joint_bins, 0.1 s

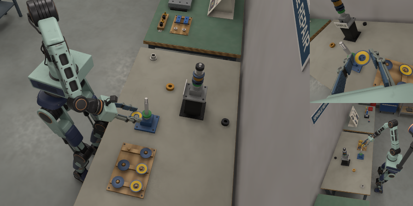R joints 45 26 2 124 73 55 37, 486 -119 1054, 60 53 -61, 67 -75 1, 54. Torso joints 425. Base. Camera 856 -799 2061, -24 59 -77, 93 37 0

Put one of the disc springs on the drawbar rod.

123 120 131 130 126 128 133 83 128 128 128 128
